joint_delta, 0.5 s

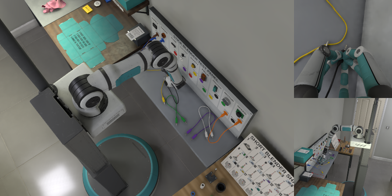R joints 8 88 78 -89 -35 132, 617 63 31, 28 53 -80, 72 -67 -19, 5, tips 0 -9 140, 8 -3 139, 6 7 140, -4 13 142, -12 -9 143. Torso joints 956. Base. Camera -69 -649 1692, 25 38 -89, 75 -66 -7

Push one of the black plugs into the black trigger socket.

R525368642503490475497t500512491i481506485m487483484r510477481l524514480 B500500500
